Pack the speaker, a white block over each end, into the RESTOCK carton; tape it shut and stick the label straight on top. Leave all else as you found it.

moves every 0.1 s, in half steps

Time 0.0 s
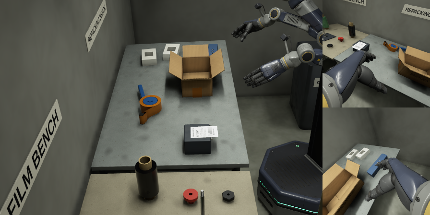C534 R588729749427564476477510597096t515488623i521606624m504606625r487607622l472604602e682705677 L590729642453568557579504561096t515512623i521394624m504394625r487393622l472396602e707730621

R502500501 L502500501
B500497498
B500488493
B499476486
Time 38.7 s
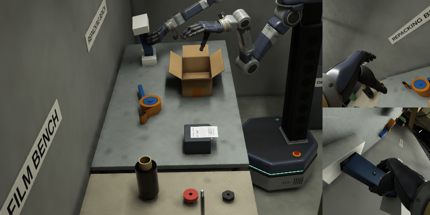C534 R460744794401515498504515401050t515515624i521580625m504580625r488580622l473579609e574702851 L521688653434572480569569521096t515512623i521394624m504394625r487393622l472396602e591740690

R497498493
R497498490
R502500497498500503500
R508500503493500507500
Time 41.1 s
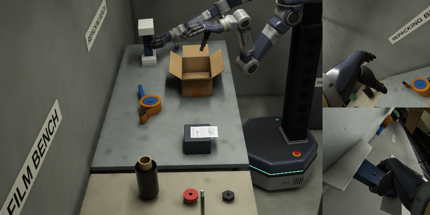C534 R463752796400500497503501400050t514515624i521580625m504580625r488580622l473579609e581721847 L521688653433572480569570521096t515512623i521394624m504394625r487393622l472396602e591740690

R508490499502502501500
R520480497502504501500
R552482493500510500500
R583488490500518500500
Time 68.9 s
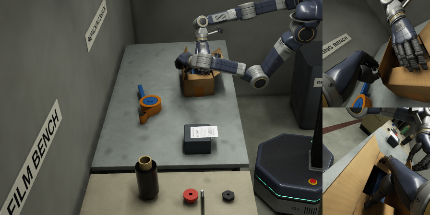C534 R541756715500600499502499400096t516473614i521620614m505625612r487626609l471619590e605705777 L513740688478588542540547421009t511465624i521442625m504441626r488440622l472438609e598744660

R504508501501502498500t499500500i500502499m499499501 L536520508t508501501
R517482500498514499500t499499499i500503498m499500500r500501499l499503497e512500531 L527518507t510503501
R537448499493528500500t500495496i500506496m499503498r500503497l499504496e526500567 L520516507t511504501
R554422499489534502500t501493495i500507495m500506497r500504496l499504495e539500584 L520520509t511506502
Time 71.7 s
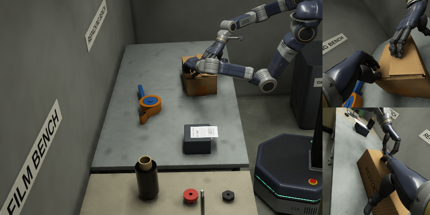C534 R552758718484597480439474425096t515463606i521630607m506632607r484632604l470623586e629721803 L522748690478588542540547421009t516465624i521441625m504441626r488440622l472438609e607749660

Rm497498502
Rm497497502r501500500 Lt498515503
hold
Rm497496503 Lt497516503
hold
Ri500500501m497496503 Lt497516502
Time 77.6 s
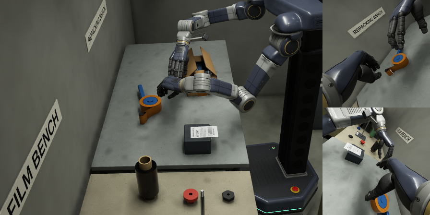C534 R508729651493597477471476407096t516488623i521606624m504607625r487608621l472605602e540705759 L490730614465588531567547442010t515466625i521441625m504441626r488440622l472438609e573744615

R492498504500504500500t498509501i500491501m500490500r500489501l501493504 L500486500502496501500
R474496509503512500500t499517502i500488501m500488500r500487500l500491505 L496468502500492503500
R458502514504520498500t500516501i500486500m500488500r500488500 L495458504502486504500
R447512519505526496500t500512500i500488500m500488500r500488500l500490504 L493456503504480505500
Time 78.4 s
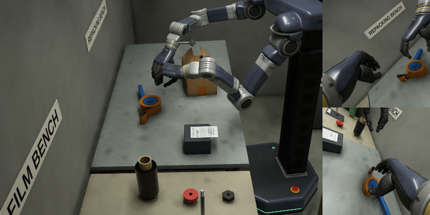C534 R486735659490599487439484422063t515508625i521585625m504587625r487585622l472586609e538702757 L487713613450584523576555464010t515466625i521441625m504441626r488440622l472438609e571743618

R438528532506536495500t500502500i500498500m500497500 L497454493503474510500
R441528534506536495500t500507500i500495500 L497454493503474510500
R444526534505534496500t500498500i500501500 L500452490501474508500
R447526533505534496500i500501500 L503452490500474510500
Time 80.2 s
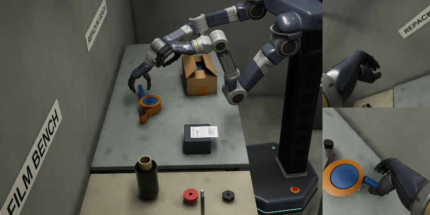C534 R455760679500600500402500480058t515511625i521583625m504583625r487584622l472586609e535705743 L488686605432572492572569505010t515466625i521441625m504441626r488440622l472438609e565738623

hold
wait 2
R504526501500502500500e500506493
R506554499t500504500i500496500m500496500r500496500l500496500e504518488
R506558499t500505500i500495500m500495500r500495500l500495500
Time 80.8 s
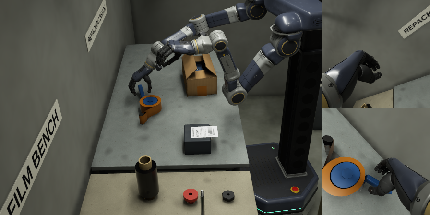C534 R456764679500600500402500481057t515511625i521583625m504583625r487584622l472585609e536707742 L488686605432572492572569505010t515466625i521441625m504441626r488440622l472438609e565738623

R503542500t500508500i500491500m500495500r500492500l500492500
R502526501t500504500i500495500m500495500r500495500l500496500
R502512501t500504500i500495500m500495500r500495500l500496500
R503504502t500504500i500497500m500495500r500496500l500497500
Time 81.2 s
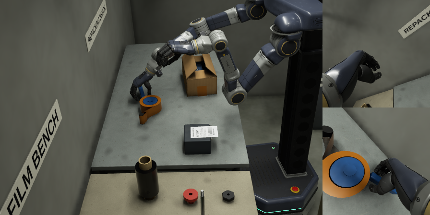C534 R456773679500600500402500481042t515518625i521575625m504576625r488576622l472578609e537710741 L488686605432572492572569505010t515466625i521441625m504441626r488440622l472438609e565738623

Rm500499500
Rt501512498i500493499m500497499
Rt500504499i500498500m500498500r500495500l500495500
R503498500t501514497i500493499m500494499r500493500l500493500
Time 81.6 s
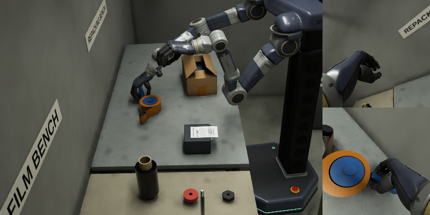C534 R456773679500600500402500481029t516527624i521569625m504572625r488572622l472574609e537710741 L488686605432572492572569505010t515466625i521441625m504441626r488440622l472438609e565738623

Rt499501501i500497501m500496501r500495500l500495500
Rt499496501i500497500m500496500r500495500l500495500
Ri500497500m500496500r500495500l500495500
Ri500495500m500495500r500495500l500494500
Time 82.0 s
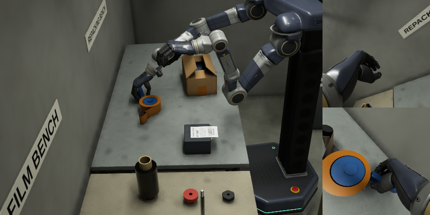C534 R456773679500600500402500481026t515525624i521565625m504567625r487565622l472567609e537710741 L488686605432572492572569505010t515466625i521441625m504441626r488440622l472438609e565738623

Rt500498500m500495500r500500499l500494500
Ri500495500m500495500r500501500l500494500
Ri500500499m500495500r500502500l500494500
Ri500501500m500495500l500494500
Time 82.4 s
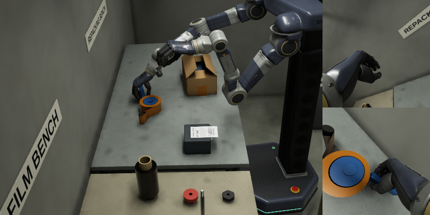C534 R456773679500600500402500481022t515524624i521561625m504561625r487564622l472559609e537710741 L488686605432572492572569505010t515466625i521441625m504441626r488440622l472438609e565738623

Rm500495500l500494500
Rt501504500i500499500m500499500l500498500
Rt502519495i500492497m500497498r500498499l500502500
Rt503533489i499485494m500494496r500496499
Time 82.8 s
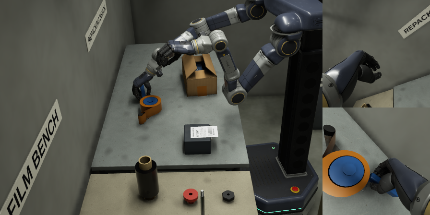C534 R456773679500600500402500481019t515525624i521560625m504558626r487564621l472556610e537710741 L488686605432572492572569505010t515466625i521441625m504441626r488440622l472438609e565738623

Rt504537485i499483493m500490495r500496499l501501499
Rt504534486m501489495r500497499l501499499
Rt504535485i499482493m501486494r500497499l501495499
Rl500497499
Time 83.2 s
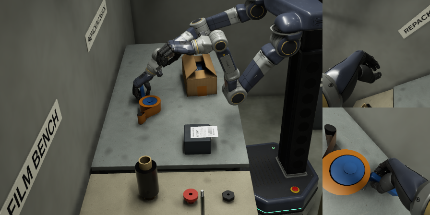C534 R456773679500600500402500481016t515529624i520560624m504559625r487560620l472557609e537710741 L488686605432572492572569505010t515466625i521441625m504441626r488440622l472438609e565738623

Rl501497499
R502496501502500501500l501497499
R503488500506496502500
R502478497512492504500
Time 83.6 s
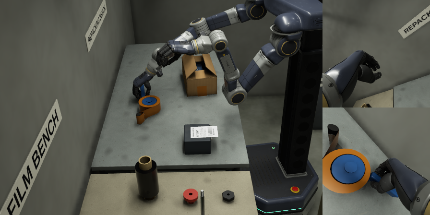C534 R456772679500600502402500479016t516528624i519560625m504558626r487559620l472555609e537709741 L488686605432572492572569505010t515466625i521441625m504441626r488440622l472438609e565738623

R503464495519484504500
R505454493523478506500
R506450492526478508500t501535485i501481492
R506452492526478508500e489464487
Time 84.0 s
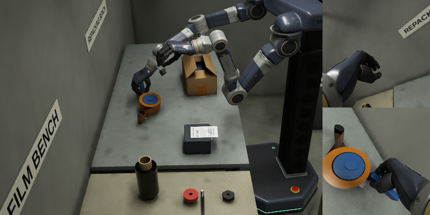C534 R456764679493598517406499466015t518528624i520560625m504557625r487559620l473554608e535704739 L488686605432572492572569505010t515466625i521441625m504441626r488440622l472438609e565738623

R506454492526476508500
R506456495525476510500
R507456493524476512500t498536485m500489495
R508458496524476512500
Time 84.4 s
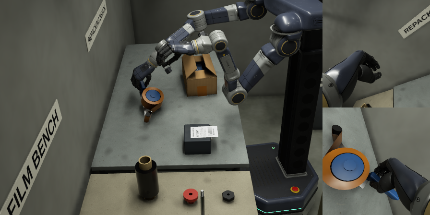C534 R456755677480592533414500450016t518528624i522559625m504557625r487559620l473554608e533698739 L488686605432572492572569505010t515466625i521441625m504441626r488440622l472438609e565738624

R508460496524476512500
R508462496522478513500
R508464496523478516500e498476506
R507466497520476517500e497478508
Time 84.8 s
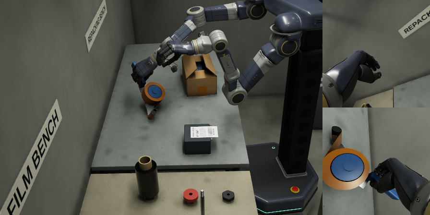C534 R457746677463582544424500435016t518528624i522560625m503557625r487559620l473554608e533693740 L488686605432572492572569505010t515466625i521441625m504441626r488440622l472438609e565738624

R507466497520476517500t497536484e499478512
R507470497519476518500e501482516
R508472496518476520500e501484516
R508474499518478520500e501486513
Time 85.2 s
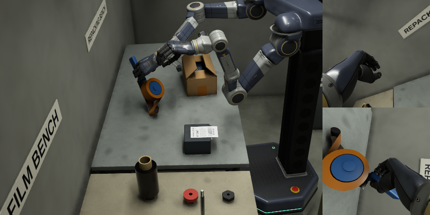C534 R457740676446571546435500424016t517528624i522560625m503557625r487559620l473554608e533689744 L488686605432572492572569505010t515466625i521441625m504441626r488440622l472438609e565738623

R506474499518478520500e503488517
R506476499517476522500e503490517
R507480500514476522500e505496523
R508482499511476523500t497535484m502488494e505498523
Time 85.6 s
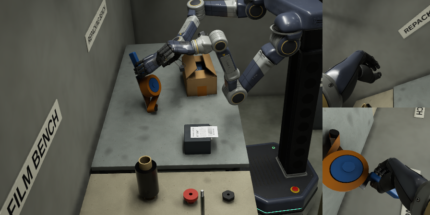C534 R457735675428554543450501414016t517528624i522559625m503557625r487559620l473554608e533687749 L488686605432572492572569506010t515466625i521441625m504441626r488440622l472438609e565738624

R507486500511478523500e505500521
R506488499512478525500e507508522
R506488499510476524500e509516526
R507490500510476524500e510520527
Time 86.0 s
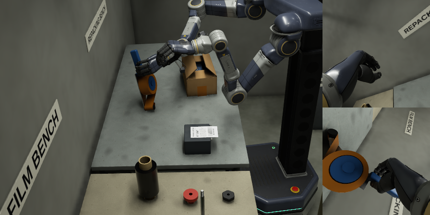C534 R457732675413536533465500406016t516528624i522559625m505558625r487558620l473555609e535689754 L488686605432572492572569505010t515466625i521441625m504441626r488440622l472438609e565738623

R506494502509478526500e512526525
R504492501505478523500
R504472501504486515500
R503448500t496535485l502498500e500470507
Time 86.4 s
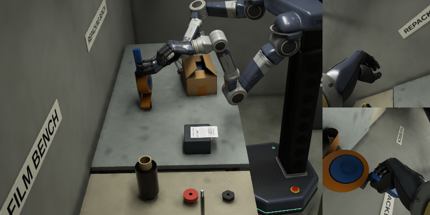C534 R458729674403518518481501402016t516528624i522559625m505558625r487558620l473555609e538693760 L488686605432572492572569505010t515466625i521441625m504441626r488440622l472438609e565738623

R503426500e496442502
R503414500500500500500e499430502 Le500502500
R503404500e501420498
R503400500e507412497
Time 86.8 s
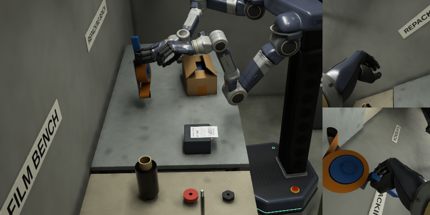C534 R458711674403518518482500402016t516528624i522559625m505558625r487558620l474555609e538678761 L488686605432572492572569505010t515466625i521441625m504441626r488440622l472438609e565738623

R502400501e511416495
R502404501e515422496
R503414500e518430496
R504430501e513452495
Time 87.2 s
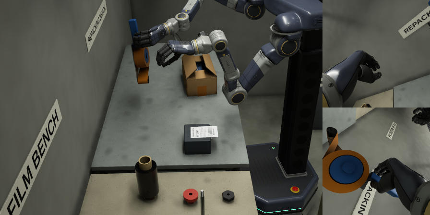C534 R458693674403518518482501402016t516528624i522559625m505558625r487558620l474555609e541661761 L488686605432572492572569505010t515466625i521441625m504441626r488440622l472438609e565738623

R503458502e507480497
R502484501e501496498
Re498502496
hold
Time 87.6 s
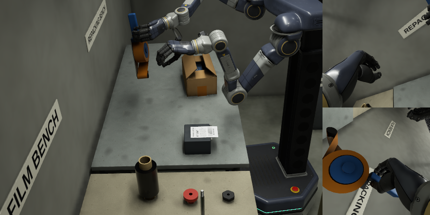C534 R457686674403518518482500402016t516528624i522559625m505558625r487558620l474555609e542658761 L488686605432572492572569505010t515466625i521441625m504441626r488440622l472438609e565738623

hold
Rt496535485m500488495l502498499
hold
R506498499
hold
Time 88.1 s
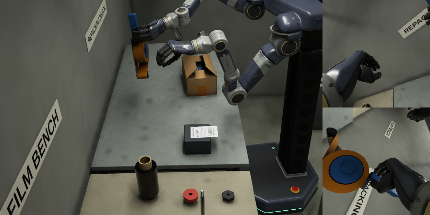C534 R458686674403518518482500402016t516528624i522559625m504558626r487559620l474555609e542658761 L488686605432572492572569505010t515466625i521441625m504441626r488440622l472438609e565738623

hold
hold
hold
Re493530507
Re487552511
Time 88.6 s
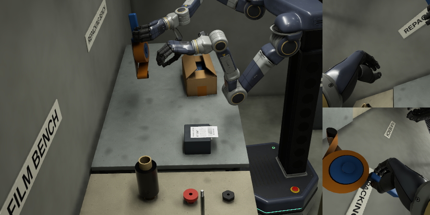C534 R458686674403518518482500402016t516528624i522559625m504558626r487559620l474555609e541661761 L488686605432572492572569505010t515466625i521441625m504441626r488440622l472438609e565738623

Re490548510
hold
hold
hold
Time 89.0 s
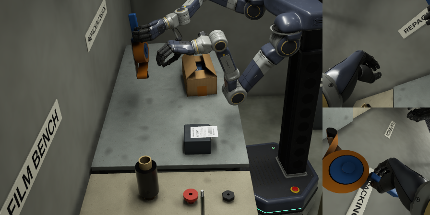C534 R458686674403518518482500402016t516528624i522559625m504558626r487559620l474555609e540667763 L488686605432572492572569505010t515466625i521441625m504441626r488440622l472438609e565738623

B498500500
B491499499
B479498499
B465497498
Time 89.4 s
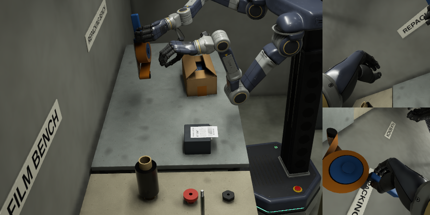C534 R460687675403518518481501402016t516528624i522559625m504558626r487559620l474555609e544667764 L490687606432573492573568505010t515466625i521441625m504441626r488440622l472438609e569738624

B454497497
B446496496
B441495496
B438495496
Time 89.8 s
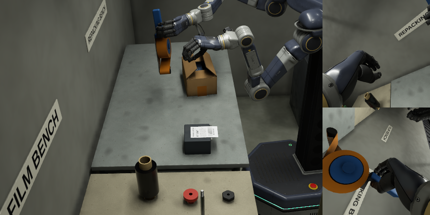C534 R488686681403517519480500402016t516528624i522559625m504558626r487559620l474555609e568667769 L517686612431572493572569505010t515466625i521441625m504441626r488440622l472438609e591738629

R497502500500500500500 B437495496
B439495496
R503496500 B444496497
Rt495535485l501498499 B451497497
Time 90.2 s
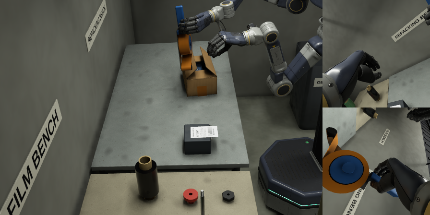C534 R514686687404517520479500402016t516528624i522559625m504558626r487559620l474555609e595667773 L542685618431572493572569504010t515466625i521441625m504441626r488440622l472438609e616738634

B461497498
B472497498
B485498499
hold
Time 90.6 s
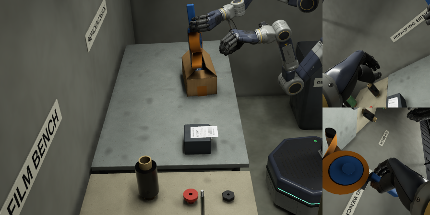C534 R524686690404517521479500402016t515528624i522559625m504558626r487559620l473555609e608668776 L552686620431572494572569503010t515466625i521441625m504441626r488440622l472438609e629738636

hold
hold
hold
hold
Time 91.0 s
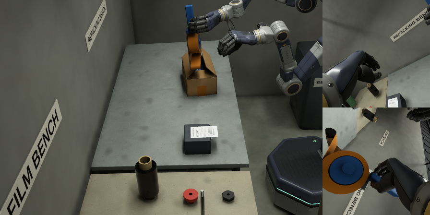C534 R523687689404517521479500402016t515528624i522559625m504558626r487559620l474555609e608667776 L551686620431573494573569503010t515466625i521441625m504441626r488440622l472438609e629738636

hold
hold
hold
hold
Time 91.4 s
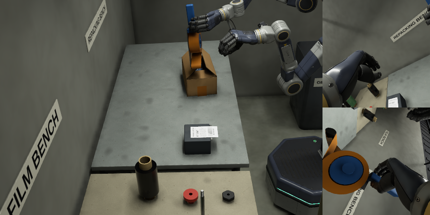C534 R523686690404517521479500402016t515528624i522559625m504558626r487559620l474555609e608667776 L551686620431572494572569503010t515466625i521441625m504441626r488440622l472438609e629738636

hold
Re498516503
Re492546501
Re490572503
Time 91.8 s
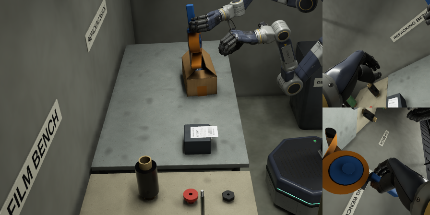C534 R524686690404517521479500402016t515528624i522559625m504558626r487559620l473555609e608672777 L551686620431572494572569503010t515466625i521441625m504441626r488440622l472438609e629738636

Re491580499
Re493580490
Re496584485
Re498580479
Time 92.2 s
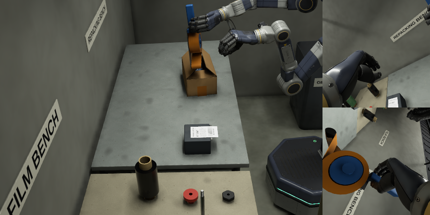C534 R523686690404518521479500402016t515528624i522559625m504558626r487559620l474555609e606690775 L551686620431572494572569503010t515466625i521441625m504441626r488440622l472438609e629738636

Re500574473
Re503576468
Re506576460
Re508570457
